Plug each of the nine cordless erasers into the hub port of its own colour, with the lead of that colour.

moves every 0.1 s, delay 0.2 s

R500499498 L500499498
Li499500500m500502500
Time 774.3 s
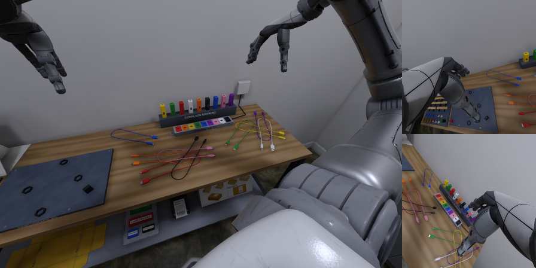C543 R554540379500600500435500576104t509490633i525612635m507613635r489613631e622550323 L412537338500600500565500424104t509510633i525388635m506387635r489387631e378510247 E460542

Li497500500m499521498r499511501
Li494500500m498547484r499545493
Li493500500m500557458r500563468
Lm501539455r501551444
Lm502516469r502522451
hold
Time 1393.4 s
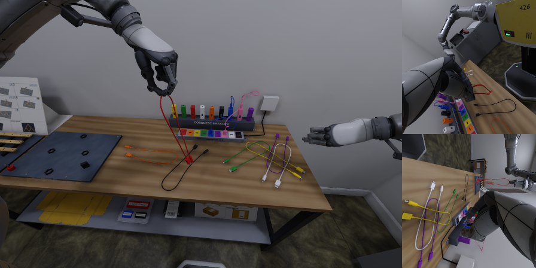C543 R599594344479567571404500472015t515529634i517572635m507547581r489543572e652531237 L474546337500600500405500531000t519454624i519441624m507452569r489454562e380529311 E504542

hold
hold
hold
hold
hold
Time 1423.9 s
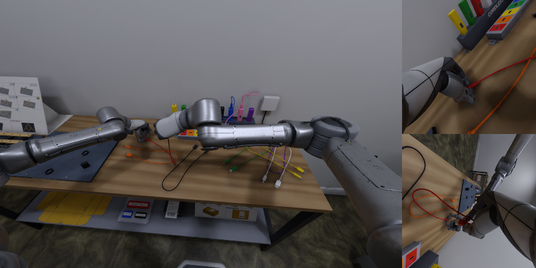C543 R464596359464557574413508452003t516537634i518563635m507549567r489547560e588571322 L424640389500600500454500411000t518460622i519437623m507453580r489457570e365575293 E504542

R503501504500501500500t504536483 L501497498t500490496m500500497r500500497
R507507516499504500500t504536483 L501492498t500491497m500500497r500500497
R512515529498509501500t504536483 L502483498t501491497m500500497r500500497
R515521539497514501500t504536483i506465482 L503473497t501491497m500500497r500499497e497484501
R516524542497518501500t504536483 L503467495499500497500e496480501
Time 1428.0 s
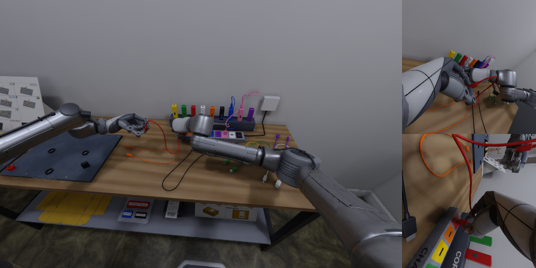C543 R476625395504564577400499506003t516537634i518564636m507549567r489547560e575598315 L443600361589534469467500406000t518460622i520438623m507452568r489454561e354572274 E504542

Rt505536483
Rt505536483
Rt505536483
Rt505536483
R501504500500501500500t505536483
R501506500t505536483
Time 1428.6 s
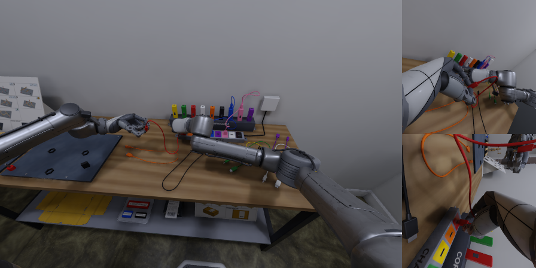C543 R476625395504563577400499506003t516537634i518564636m507549567r489547560e575599315 L443600362589534469467500406000t518460622i520438623m507452568r489454561e354572274 E504542

R502508499499501499500t505536483
R502508499t505536483i507464481
R502509500t505536483
R502508500t504536483
R502508499t504536483
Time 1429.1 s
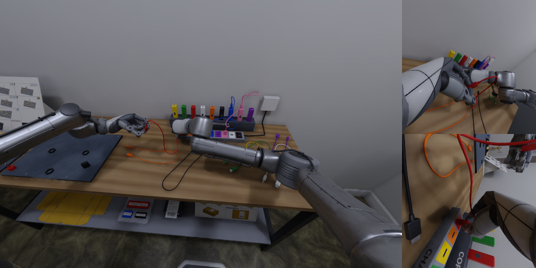C543 R476627395505564577400500507003t516537634i517564636m507549567r489547560e575600314 L443600362589534469467500406000t518460622i520438623m507452568r489454561e354573275 E504542

Rt504536483
R502508500t504536483
R502507500t504536483
R502505500t504536483
R502503500t504536483
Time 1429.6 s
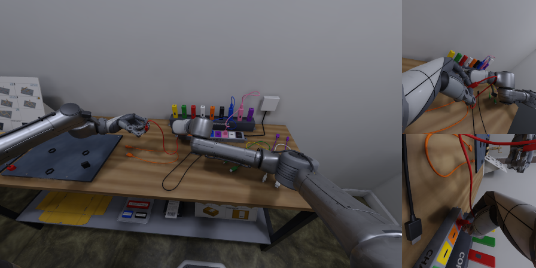C543 R476627395505563577400500506003t516537634i517564636m507549567r489547560e575600315 L443600362589534469467500406000t518460622i520438623m507452568r489454561e354573275 E504542

Rt504536483
Rt504536483
Rt504536483
Rt504536483
R502503499t504534485i507466483m500500501
R501500498t502521492i504479491m500499505r500498504
R501499498t500502498i501498498m500497507r500499507
R500498497t499493500i499507500m499499510r500498509
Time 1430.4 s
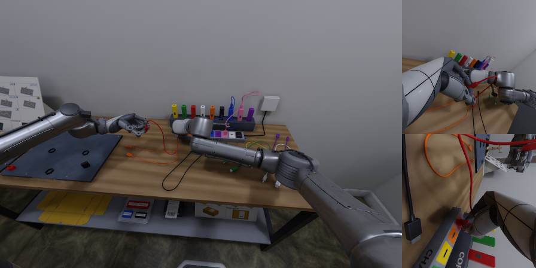C543 R476627395505564577400500507003t516537634i517564636m507548569r489546561e575600314 L443600362589534469467500406000t518460622i520438623m507452568r489454561e354572275 E504542

R500497496t499492500i499508500m499500508
R500495494t499492501i499507500m500501506r500498506
R500492491t499497501i499502500
R498487485m500500502r500500501
R495481477t500501500i500499500m499500500
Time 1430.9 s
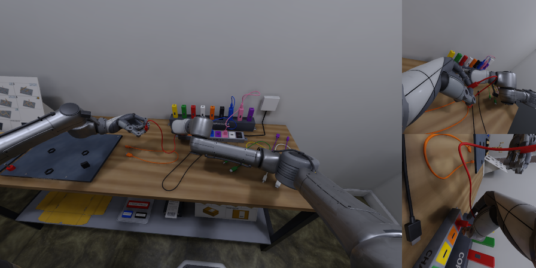C543 R476625393505564577400500507015t515528634i516573635m507547580r489543572e575599314 L443600361589534469467500406000t518460622i520438623m507452568r489454561e354572274 E504542

R491473467501500501500r500500499
R487467460501499502500m500500499
R484465458501498504500
R483466458502497505500e495498502
R481467458502496507500
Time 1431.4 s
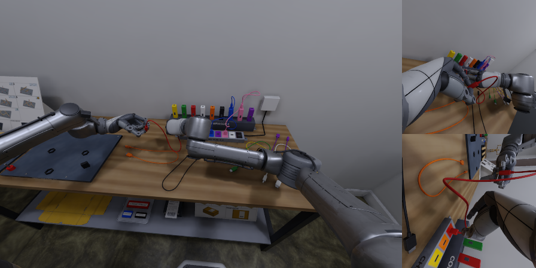C543 R470612376502563578400497505014t515529634i516572635m507547580r489543571e575599314 L443600361589534469467500406000t518460622i520438623m507452568r489454561e354572274 E504542

R479466459502496508500
R478467460502495508500
R476469462503494510500
R473472467504493512500
R472480478504493513500
